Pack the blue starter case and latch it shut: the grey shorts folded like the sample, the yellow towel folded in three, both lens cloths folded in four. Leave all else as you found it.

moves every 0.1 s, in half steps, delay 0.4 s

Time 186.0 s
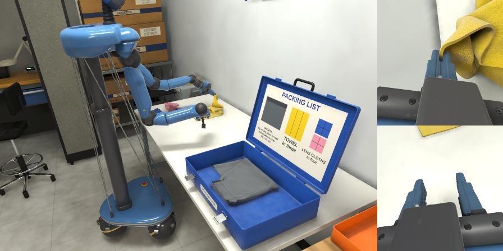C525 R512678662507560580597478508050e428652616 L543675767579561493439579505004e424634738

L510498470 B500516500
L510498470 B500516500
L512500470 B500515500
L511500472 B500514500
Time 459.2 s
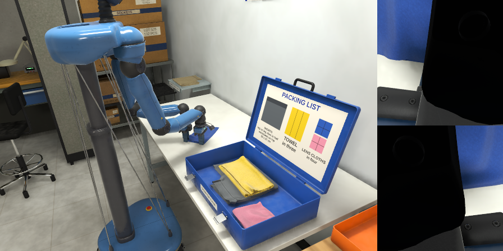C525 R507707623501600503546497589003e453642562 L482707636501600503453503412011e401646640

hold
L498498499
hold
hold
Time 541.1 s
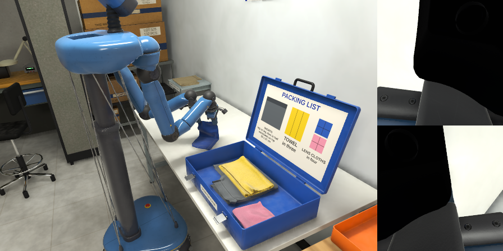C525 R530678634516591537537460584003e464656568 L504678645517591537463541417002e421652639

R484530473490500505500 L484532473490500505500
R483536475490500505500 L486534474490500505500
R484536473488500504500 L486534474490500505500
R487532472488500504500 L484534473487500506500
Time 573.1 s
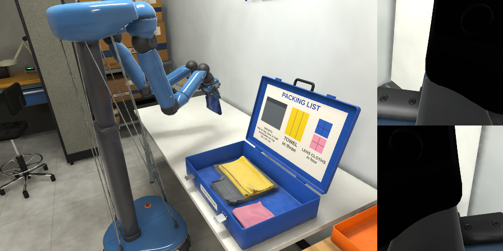C525 R538639645539588527573453549006e466620576 L521639670539588527427547450006e424616648

hold
hold
hold
hold
hold
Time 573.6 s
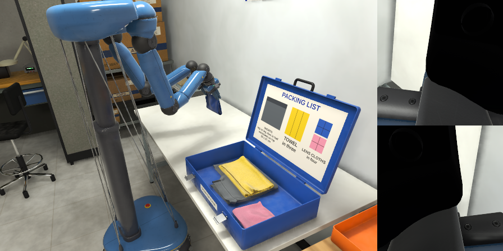C525 R538639645539588527573453549006e466620576 L521639670539588527427547450006e424616648

hold
hold
hold
hold
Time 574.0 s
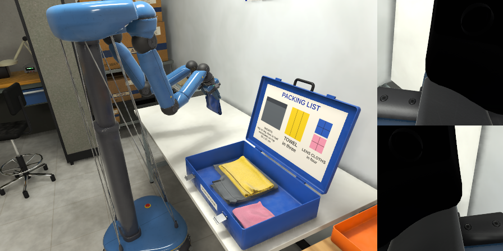C525 R538639645539588527573453549006e466620576 L521639670539588527427547450006e424616648

hold
hold
hold
hold
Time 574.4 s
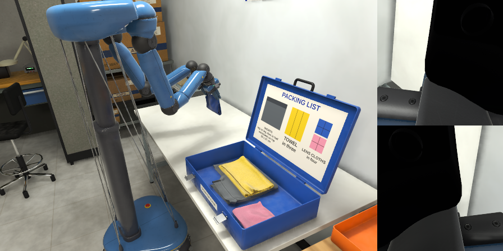C525 R538639645539588527573453549006e466620576 L521639670539588527427547450006e424616648

hold
hold
hold
hold
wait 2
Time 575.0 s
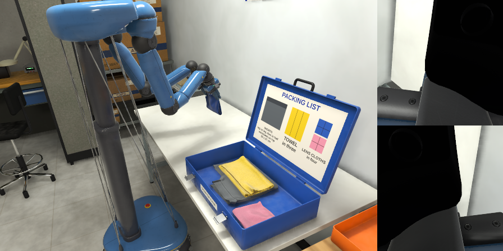C525 R538639645539588527573453549006e466620576 L521639670539588527427547450006e424616648

hold
hold
hold
B500498500
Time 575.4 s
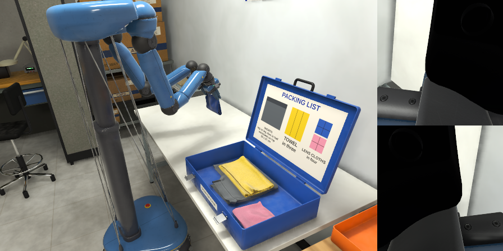C525 R538639645539588527573453549006e466620576 L521639670539588527427547450006e424616648

B499494499
B498490498
L502500497500502500500 B497486497
B496482497
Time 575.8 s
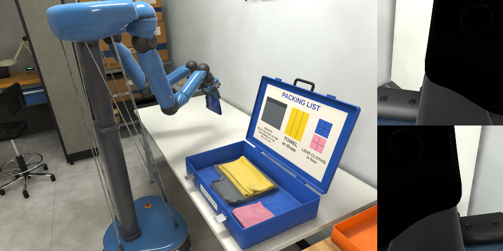C525 R538639645539588527573453549006e466620576 L522639670539588527427547450006e425616648

R500498496 L500498496 B495478496
B495475496
B494471495
B493468494
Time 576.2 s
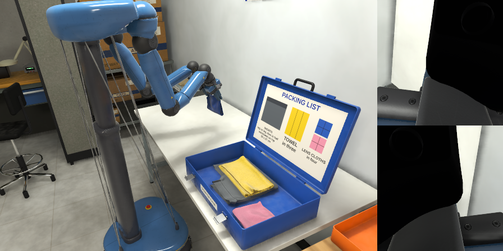C525 R540639640539588526573453549006e467620572 L524639665539588526427547451006e426616645

B492465494
B492461493
B492458492
B491456492
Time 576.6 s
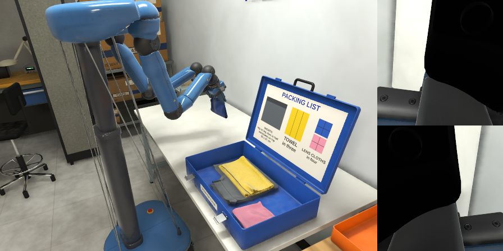C525 R545639627539588526574453548006e471620561 L529639651540588525426547452006e431616634

B490454492
B489451492
B489450491
B489448491
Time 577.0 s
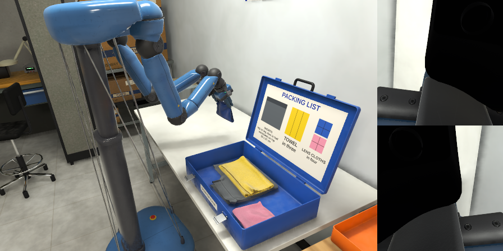C525 R553639607540588525575453546006e477620543 L538639632540588525425547454006e439616617

B489447491
B488446491
B488445490
B488445490
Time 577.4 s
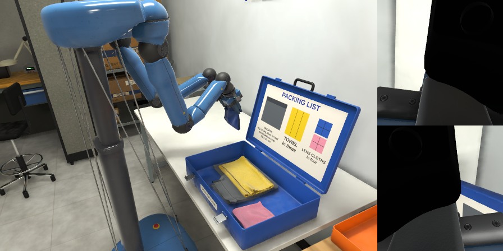C525 R562639578541588524577453544006e486620514 L548639604541588523423547456006e450616590

B489445490
B488445490
B488446491
B489448491
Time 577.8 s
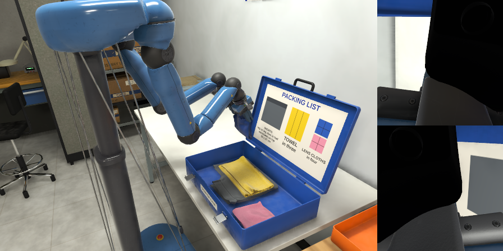C525 R570639554541588523578453542006e491620495 L556639580541588522422547458006e456616571

B489448491
B489449491
B490452491
B490454492
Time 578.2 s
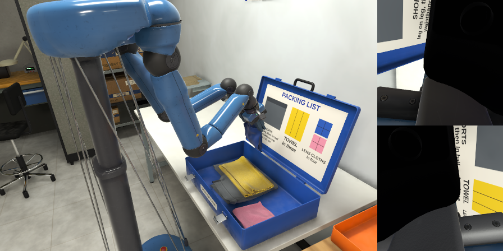C525 R579639522542588521579453539005e498620463 L566639548542588521421547461006e467616541

B490456492
B491458493
B492461493
B493465494
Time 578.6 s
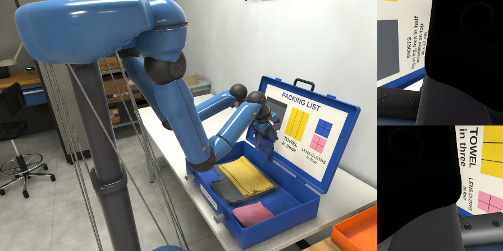C525 R585639497542588520580453537006e503620440 L573639523543588520420547463006e474616518

B494468494
B494471495
B494475496
B495479496
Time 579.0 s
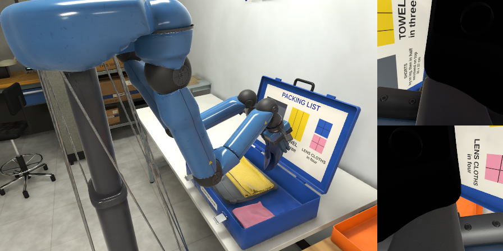C525 R590639476543588519581453535006e506620421 L578639503543588519419547465006e479616500

B497483497
B498486498
B498490498
B498495499
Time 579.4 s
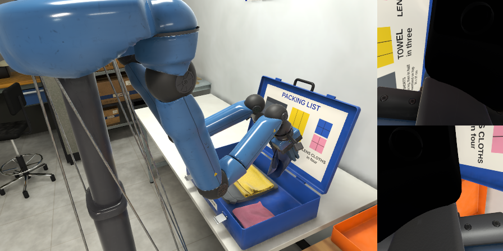C525 R592639463543588519581453534006e508620409 L581639490543588519419547466006e482616488

L499500502
hold
hold
hold
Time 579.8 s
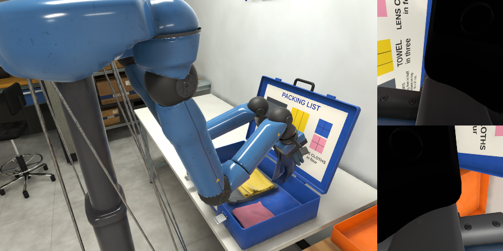C525 R594639457543588518582453534006e509620404 L582639484543588518418547466006e483616484

hold
hold
hold
hold
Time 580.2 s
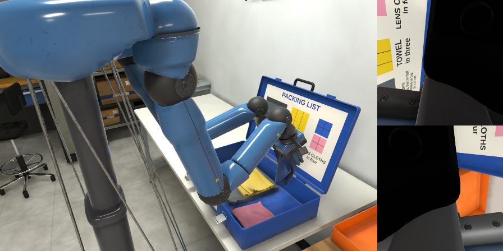C525 R593639458543588518582453534006e509620404 L582639485544588518419547466006e483616483

hold
hold
hold
hold
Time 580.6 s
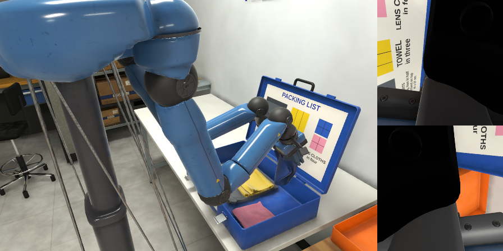C525 R593639458543588518582453534006e509620404 L582639485543588518418547466006e483616483

hold
hold
hold
hold
